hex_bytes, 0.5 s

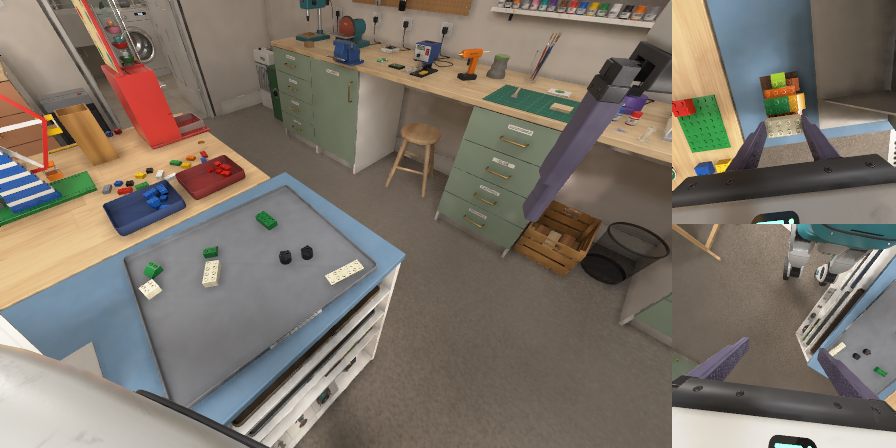R 269 181 183, 0 100 0, -94 0 34, 128. L -823 449 46, 0 100 0, 69 0 -72, 62. Base. Head 20 45. Camera 1369, 0 71 71, 100 0 0

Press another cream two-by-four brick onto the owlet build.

80080080080080080000080080085A8008007E4972800800800800800
